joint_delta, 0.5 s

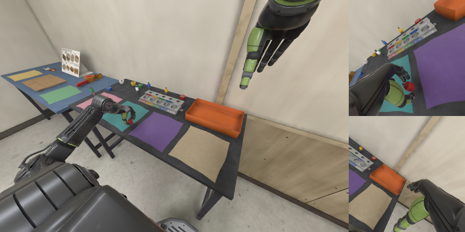R joints 132 11 -83 86 -86 98 -105, 425 32 1291, 0 0 -100, 100 0 0, 96, tips 15 -12 123, 21 106 124, 4 106 125, -13 107 122, -28 104 102. L joints -12 58 29 103 54 -73 11, 406 539 910, -1 0 -100, -97 -25 1, 39, tips 15 -21 124, 23 -75 125, 6 -75 125, -10 -40 65, -21 -39 59. Torso joints 424. Base. Head 30 41. Camera 95 45 1401, 65 38 -66, 50 -87 0

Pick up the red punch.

L501500497499499502500496t500498500i500502500m500503501r500500500l500500501
